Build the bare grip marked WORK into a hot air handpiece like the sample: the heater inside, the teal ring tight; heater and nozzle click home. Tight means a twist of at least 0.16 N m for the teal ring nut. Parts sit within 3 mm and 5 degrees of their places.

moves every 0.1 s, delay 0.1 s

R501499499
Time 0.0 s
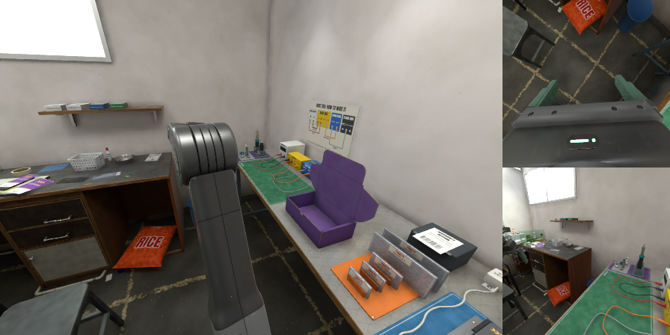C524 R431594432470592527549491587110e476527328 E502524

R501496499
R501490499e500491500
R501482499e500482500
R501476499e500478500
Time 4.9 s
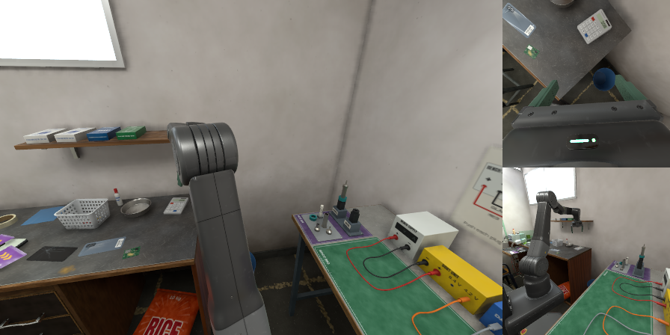C524 R431594431470592526549491587110e476527330 E502524

B530510504
B525508503
B520507503
B515505502
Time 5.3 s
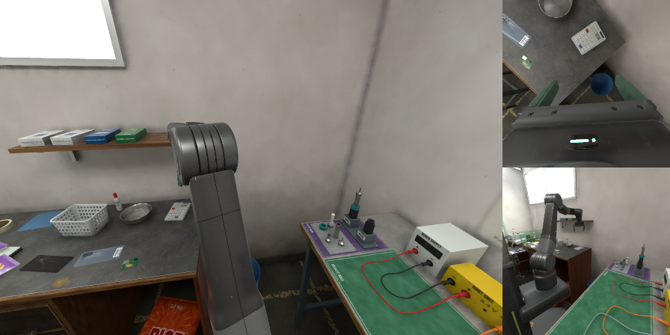C524 R431594431470592526549491587110e476527329 E502524

B509503501
B504502501
hold
hold
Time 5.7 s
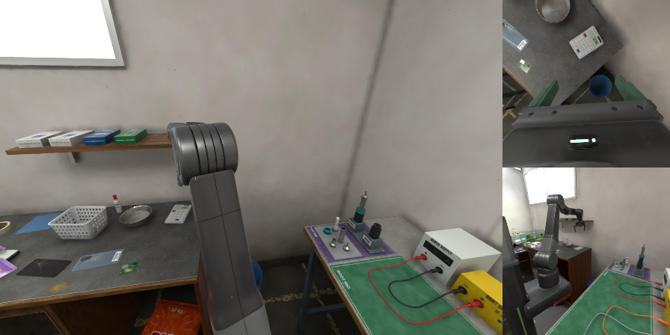C524 R431594431470592526549491587110e476527328 E502524

hold
E499500
E484504
E455512
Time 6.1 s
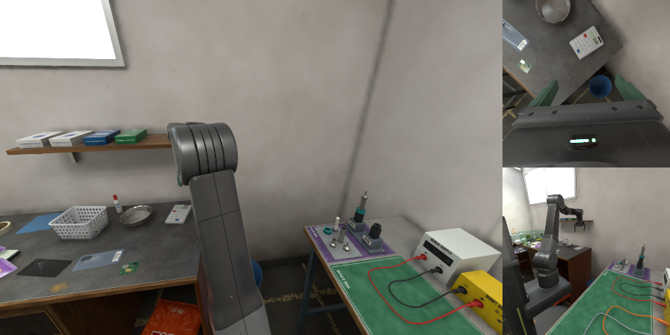C524 R430594431470592526549491587110e476527328 E502524

E421521
E395528
E386530
E397527
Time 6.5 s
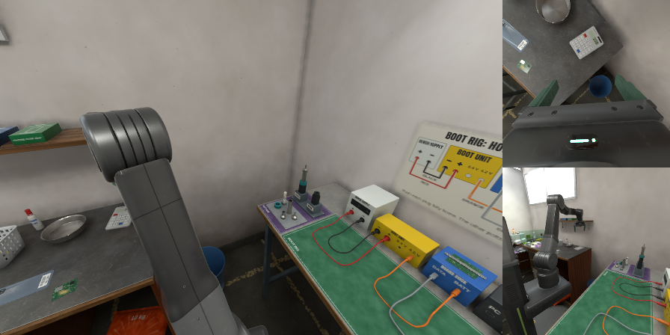C529 R366592398463592515517491598110e444525316 E482529

E426520
hold
hold
hold
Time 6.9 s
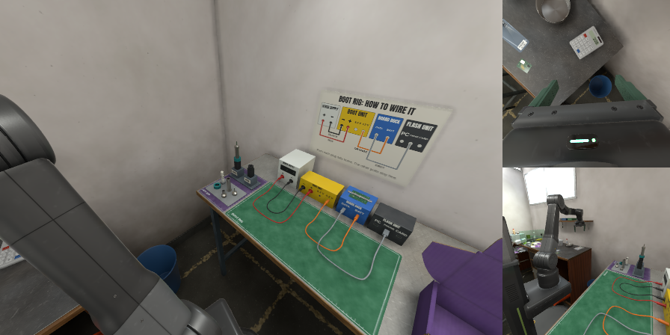C534 R320590350460592503486491599110e419524296 E464534

hold
hold
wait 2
R515500505500503501500
R529502511501506502500
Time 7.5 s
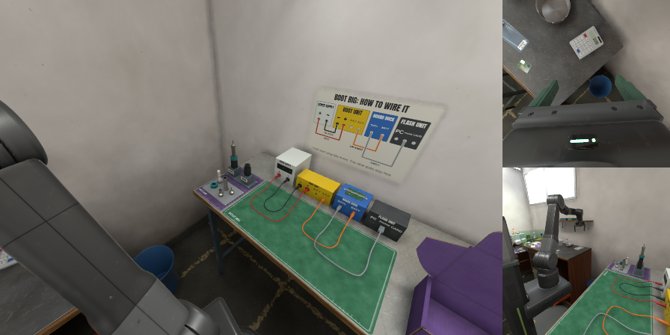C534 R319590349460592502485491599110e419524295 E464534

R541502517501508504500
R548504520501510504500
R551505521501511504500
R551505521501511504500
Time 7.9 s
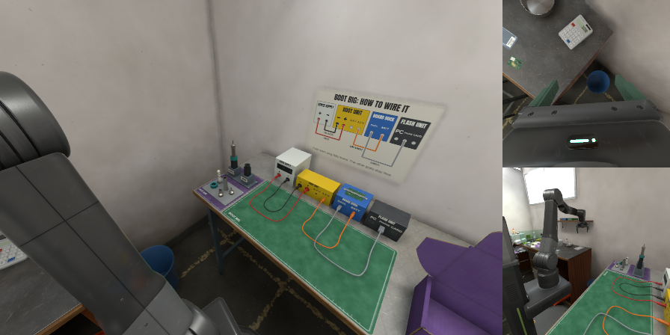C534 R340592358455589510501489599110e434517292 E464534

R552505521501511504500
R552505521501511504500
R551504521501511504500
R551504521502511503500
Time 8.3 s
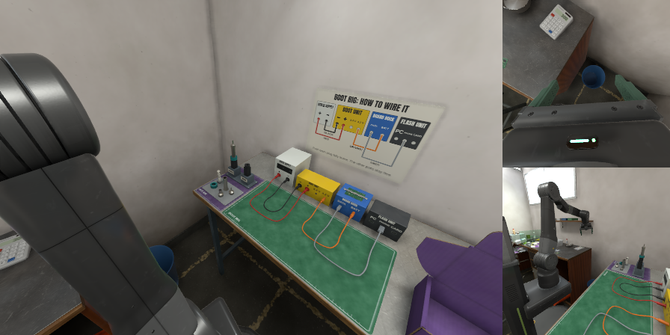C534 R360594366452586518517489598110e444514289 E464534

R552505521502512503500
R552506521501512504500
R551505521501511504500
R551505521501511503500
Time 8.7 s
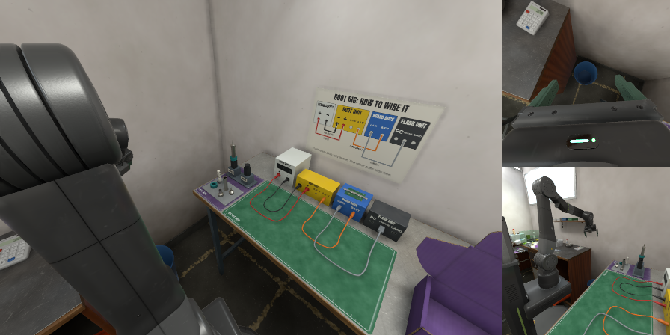C534 R382597375451582528534489593110e454512285 E464534

R551505521501511503500
R551505522501511504500
R551505522502511504500
R551506521501511503500
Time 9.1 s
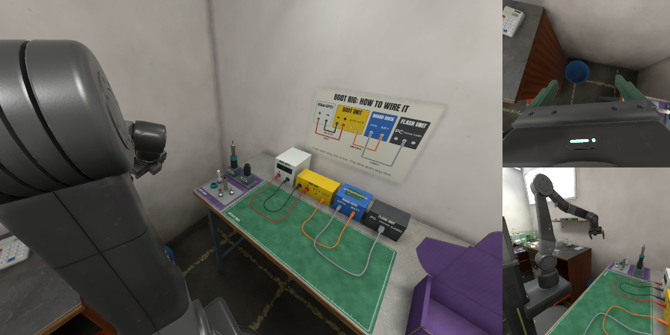C534 R405599385451579537550490586110e458512283 E464534

R551505521501511503500
R552506522501511504500
R552506522501511504500
R551505521501512503500
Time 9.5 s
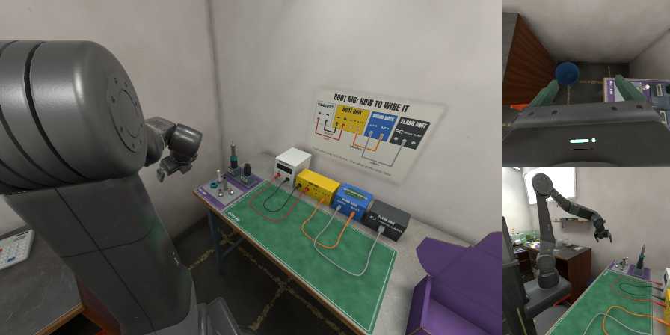C534 R428602394453575546564493577110e460512285 E464534

R551505521501512503500
R551505521502511504500
R552505521502511504500
R552505521501511503500
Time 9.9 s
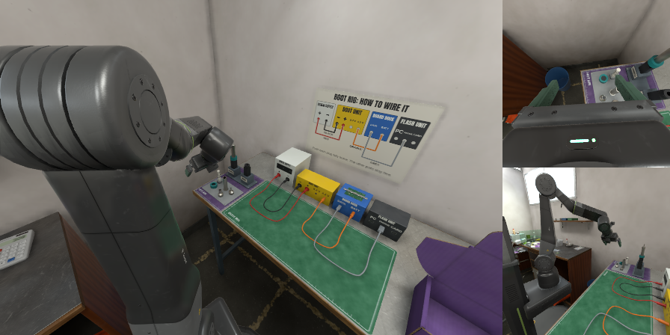C534 R450604404457571555576495565110e462513291 E464534

R551505521501511503500
R547505519501511504500
R537504515501509503500
R525502510501506501500
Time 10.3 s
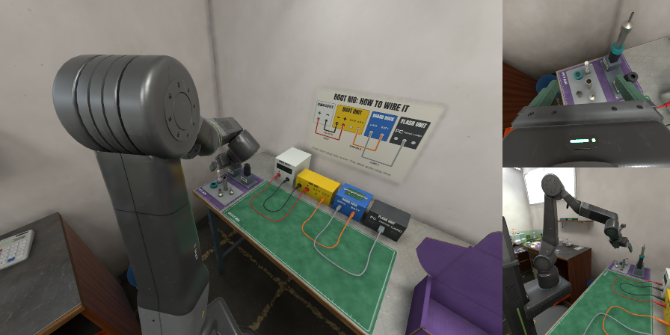C534 R472606412463568563586500551110e467515300 E464534

R512501504
hold
R499499499500500500500
hold
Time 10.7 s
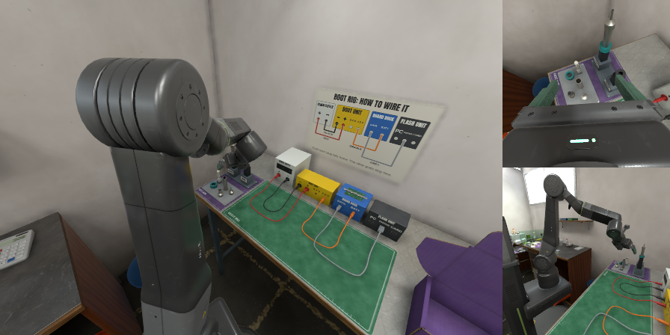C534 R477607414464568564588500548110e469516303 E464534

R499500500500500500460
R493506504500500500460
R487513508500500500460
R480521514500500500460
R475525517500500500460
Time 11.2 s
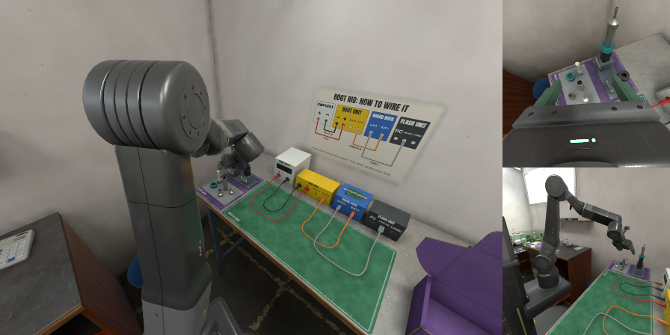C534 R474610417464568564588500548086e469516306 E464534

R474526518500500500464
R476524517
R482518512
R488512507
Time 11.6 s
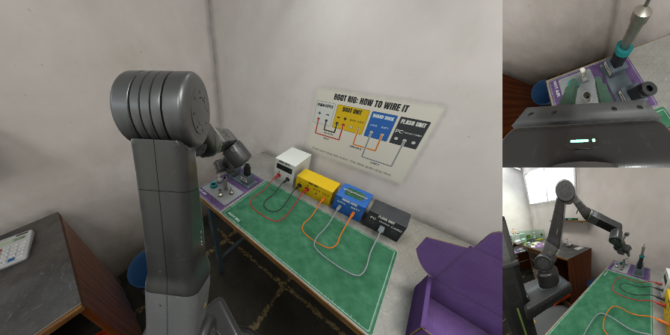C534 R464621425464568564587500548034e467520317 E464534

R495505502
R498501500
hold
hold
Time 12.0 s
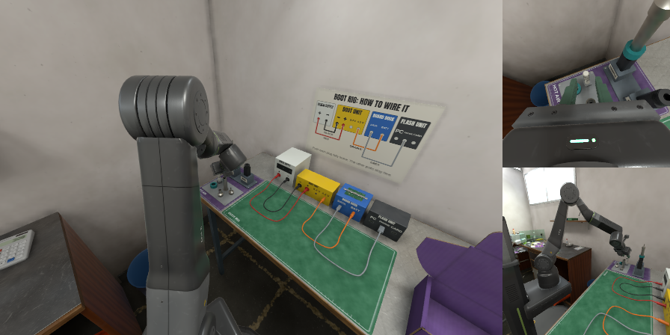C534 R461625427464568564588500548034e466522320 E464534

hold
hold
R500498498
hold
R499499498
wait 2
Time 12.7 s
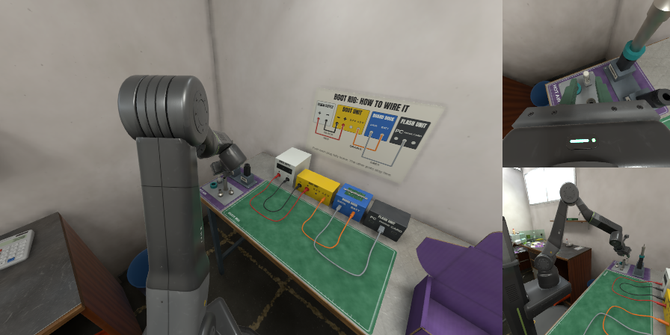C534 R461624427464568564588500548034e466522320 E464534

hold
R497505505
R493511511
R492514513
R492513511
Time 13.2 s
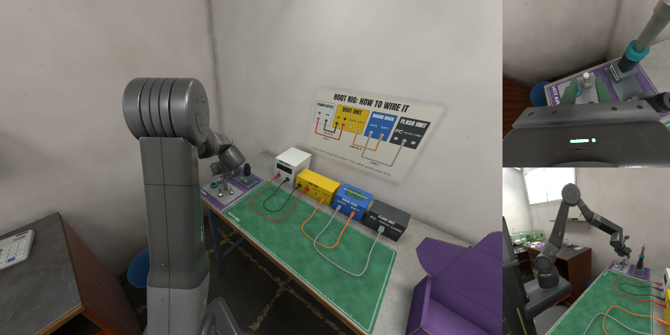C534 R459627429464568564588500548034e466523323 E464534

R494510508
R496506506
hold
hold
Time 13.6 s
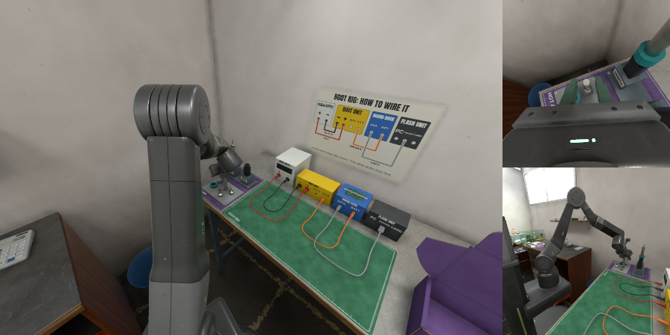C534 R457632433464568564587500548034e465526329 E464534

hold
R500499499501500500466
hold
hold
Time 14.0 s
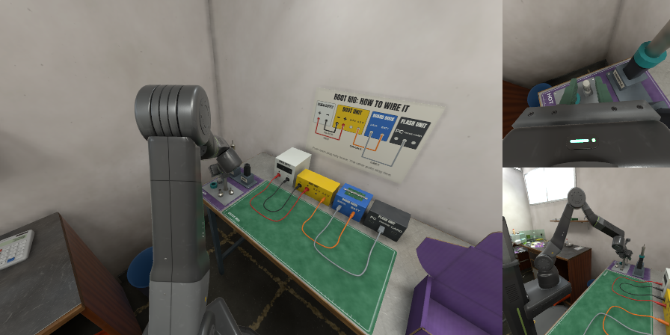C534 R457632434464568565588500548023e465527329 E464534

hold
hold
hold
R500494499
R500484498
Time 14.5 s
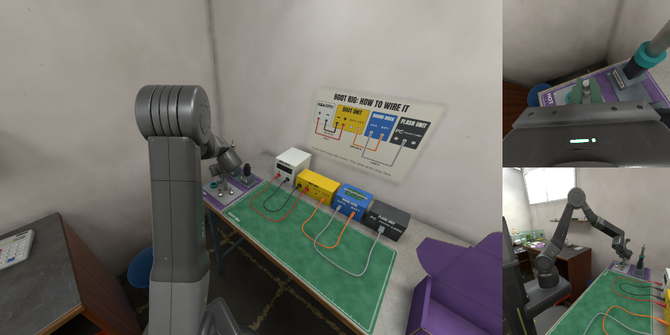C534 R457632434464568564588500548012e465527329 E464534

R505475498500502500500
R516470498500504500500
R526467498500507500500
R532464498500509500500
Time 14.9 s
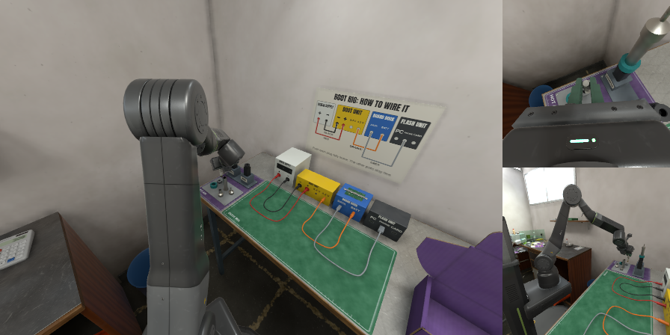C534 R461621433467568566589500545013e465523323 E464534

R534464497500509499500
R534465497500509499500
R529470497500508500500
R521478498500506500500
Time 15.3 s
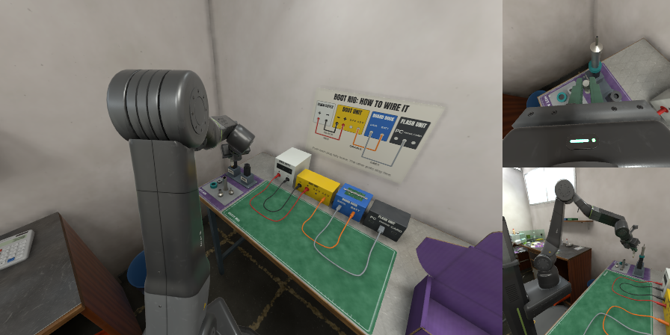C534 R476606433476568569595500532012e467519315 E464534

R512487499
hold
R500499499501501500500
hold
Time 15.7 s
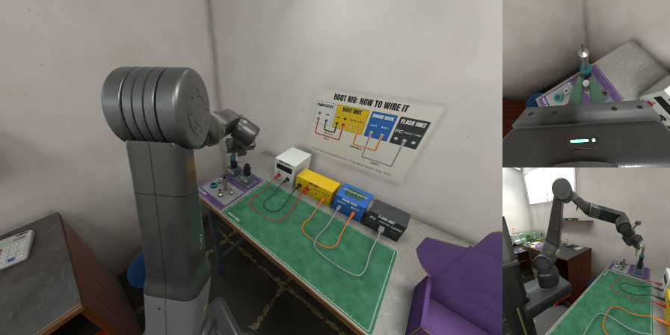C534 R481601433479568570596500529012e468518312 E464534

R499499499500500500500
R506499500
R517500502
R524502503
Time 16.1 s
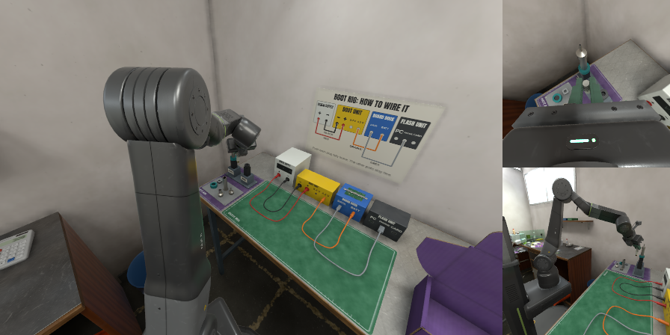C534 R483602433479568570596500528012e468519312 E464534

R523505503
R517507502
R508508501
R502509499
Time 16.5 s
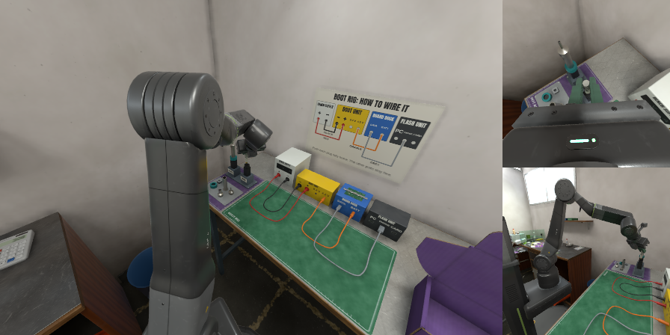C534 R492604434479568570596500528012e472520316 E464534

R500508499
R500506499
R499505499
R499504499
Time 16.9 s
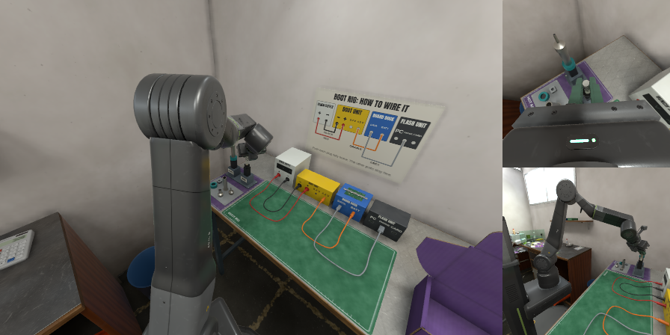C534 R492608434479568571596500528012e473521318 E464534

R499505499
R500507499
R499509499
R499510499
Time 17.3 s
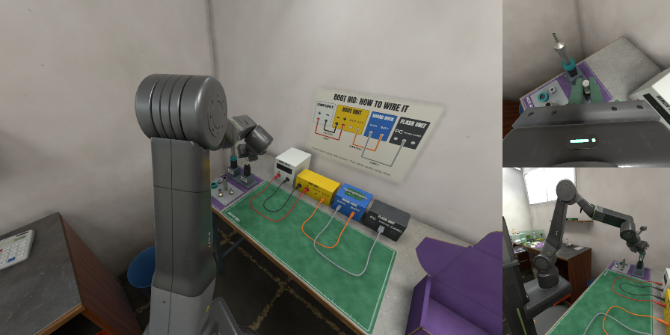C534 R492608435479567571596500528012e473521318 E464534

hold
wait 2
R499504500
R499498500
R499495500
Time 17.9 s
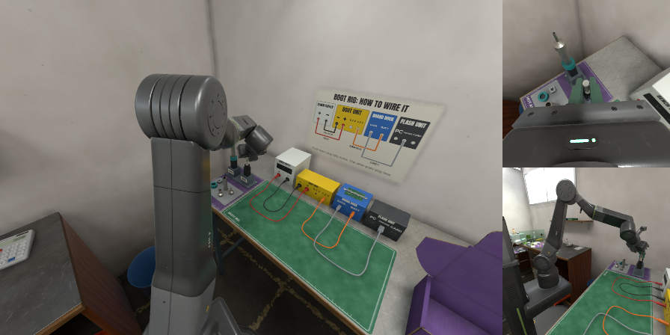C534 R492608434479568571596500528012e473521318 E464534

R499492499
hold
hold
hold
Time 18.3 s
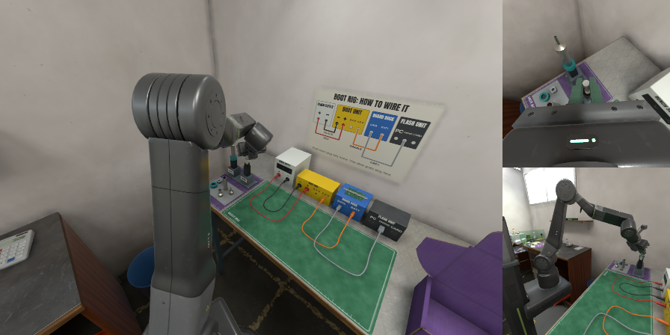C534 R492607434479568570596500528012e473521317 E464534

R500501499
R500503499
R500503499
R499502499500500500522
hold
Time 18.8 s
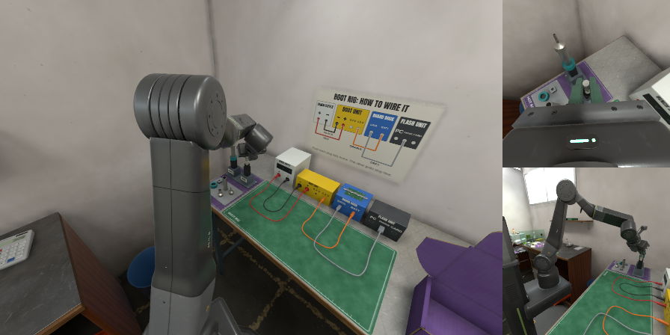C534 R492608434479568570596500528012e473521318 E464534

hold
hold
hold
hold
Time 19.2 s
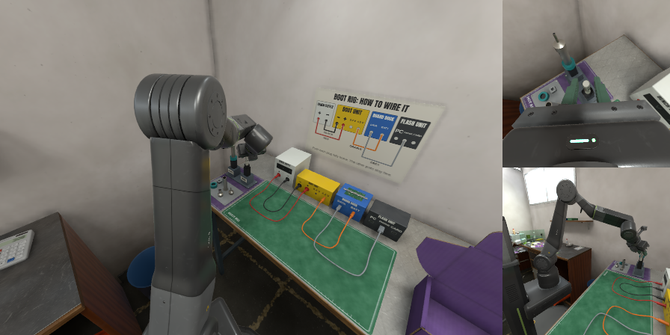C534 R492608434479568570596500528034e473521318 E464534

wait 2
R503491489
R503483479500500500506
R493488473500499500500
R480502473500498500500
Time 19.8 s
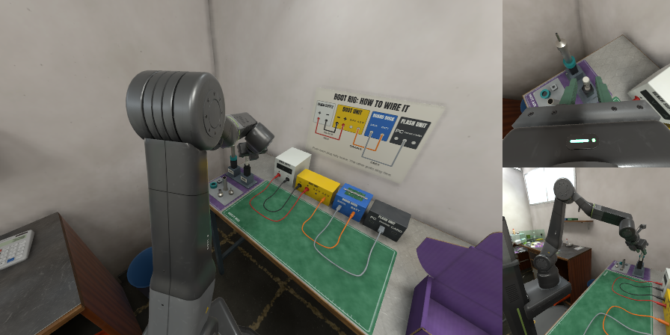C534 R492605430479568570596500528034e472519313 E464534

R470519476500495500500
R465532478500493500500
R465538480499492500500
R467536481499492500500
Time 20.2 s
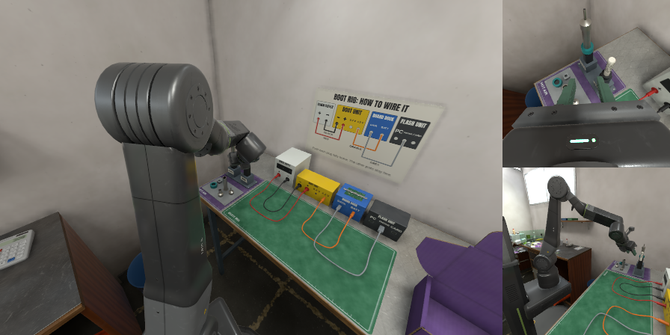C534 R481612420475568569594500534040e469517308 E464534

R474527484500494500500
R483518489500497500500
R491509494500498500500
hold
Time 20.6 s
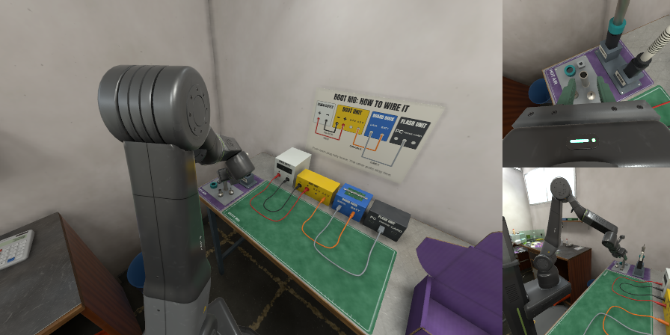C534 R469625413469568566591500542040e468518311 E464534

hold
hold
R497506505
R494512511
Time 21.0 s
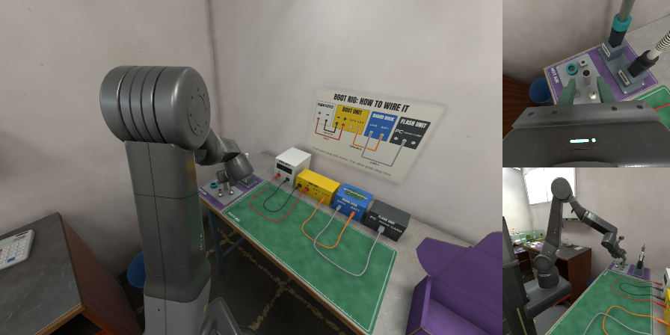C534 R469626414468568566590500543040e468519312 E464534

R493515514
R494513513
R495510509
R496506505
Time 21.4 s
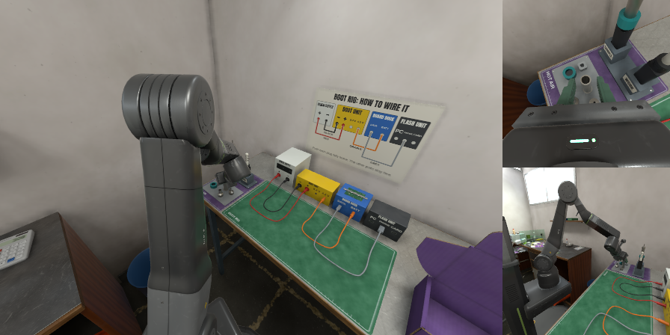C534 R467632419468568566590500543040e468521319 E464534

R497503502
hold
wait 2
R500499499500500500460
hold
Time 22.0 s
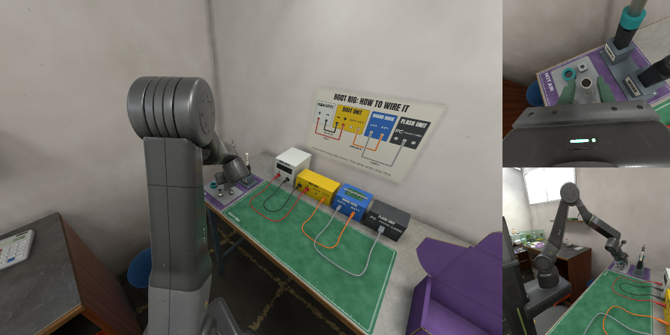C534 R466633421468568566590500543040e468522321 E464534

R500499499
hold
hold
hold
R500494499
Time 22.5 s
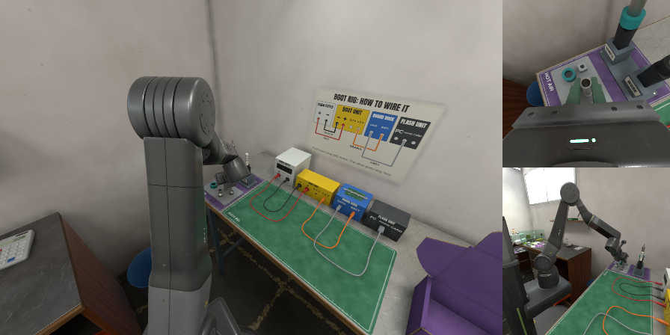C534 R466633421468568566590500543018e468522321 E464534

R500484499
R503473499500501499500
R508465498500502500500
R511458498500503500500
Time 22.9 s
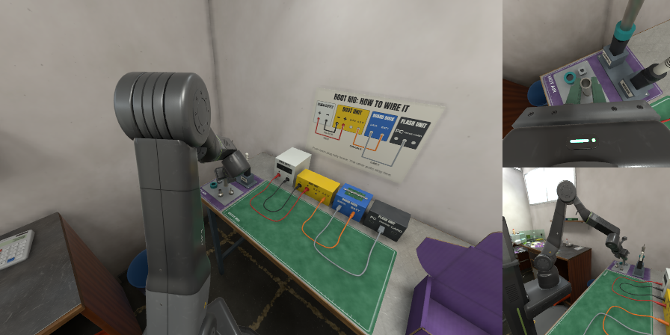C534 R467625420469569566591500542018e467520317 E464534

R514455499500504500500
R515454500500504500500
R517454502500504500500
R519457506500504500500
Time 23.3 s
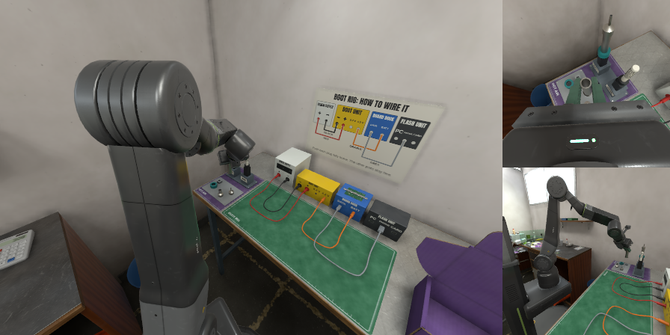C534 R474603421473569568593501536018e467516303 E464534

R523461512500504499500
R528469519501504499500
R530478525501504500500
R526488525500504500500
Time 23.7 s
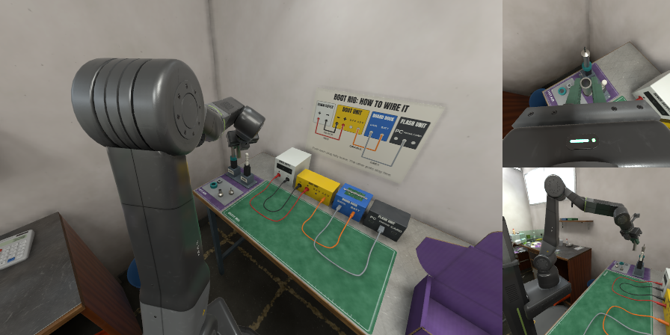C534 R485590427477569569595500532018e468516304 E464534

R518494519500503500500
R510497511
hold
hold
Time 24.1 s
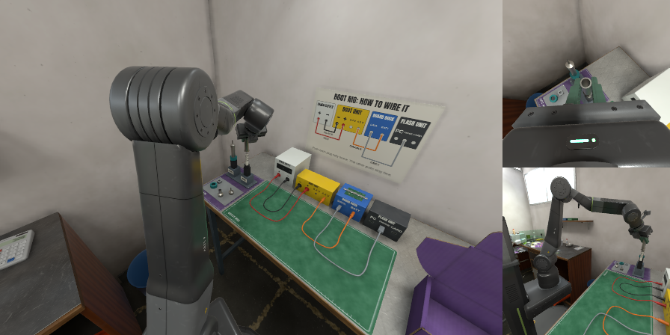C534 R492588435479569569596500528018e471518311 E464534

hold
R500499499
R500500499
R500504499
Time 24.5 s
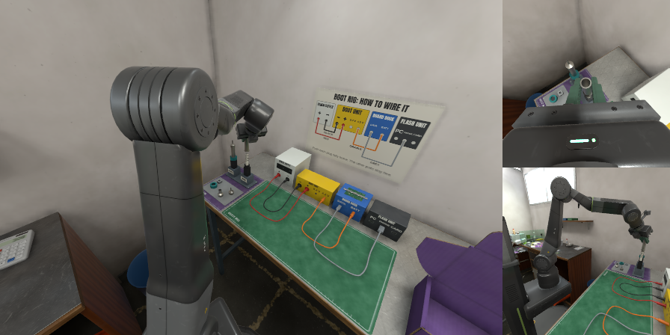C534 R492588435479569570596500528018e471518311 E464534

R499508499
R500509499
R499508499
R499509499
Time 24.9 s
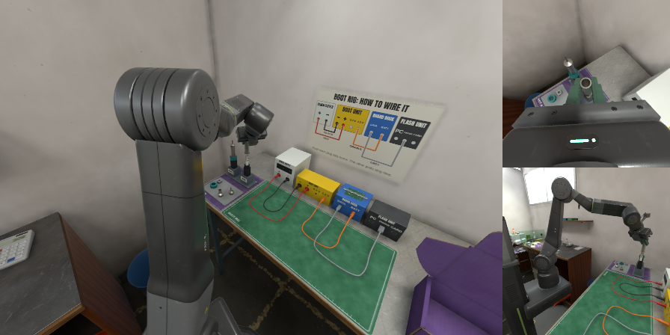C534 R492592435479569570596500528018e471519312 E464534

R499511499
R500518499
R500525498
R500524499
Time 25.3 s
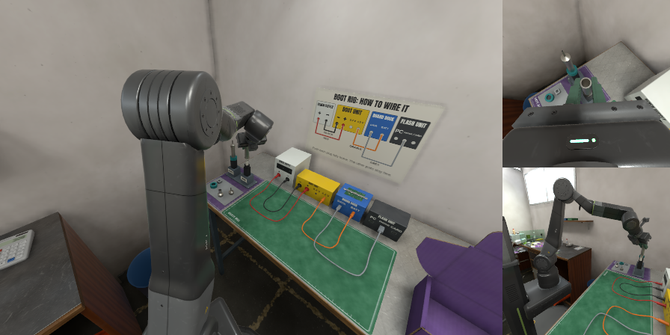C534 R492599435479569569596500528018e472519314 E464534

R500518499
R499512499
R499508498
hold
